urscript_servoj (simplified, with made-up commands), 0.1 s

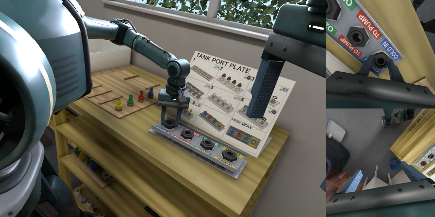R joints -17 132 36 106 -49 89 -144, 383 -291 1226, 0 0 -100, 0 100 0, 110. L joints 76 54 -92 107 78 -79 131, 429 242 910, 0 0 -100, -97 23 0, 43. Torso joints 450. Base. Camera 198 -449 1341, 24 85 -46, 97 -20 13
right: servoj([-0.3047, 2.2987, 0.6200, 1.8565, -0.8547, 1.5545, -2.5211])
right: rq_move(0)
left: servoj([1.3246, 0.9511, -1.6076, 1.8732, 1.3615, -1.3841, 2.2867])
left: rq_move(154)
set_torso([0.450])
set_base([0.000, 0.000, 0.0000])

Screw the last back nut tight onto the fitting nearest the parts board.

right: servoj([-0.3056, 2.2980, 0.6193, 1.8584, -0.8558, 1.5524, -2.5203])
left: servoj([1.3539, 0.9484, -1.6496, 1.8755, 1.3641, -1.3646, 1.8216])
left: rq_move(173)
set_torso([0.451])
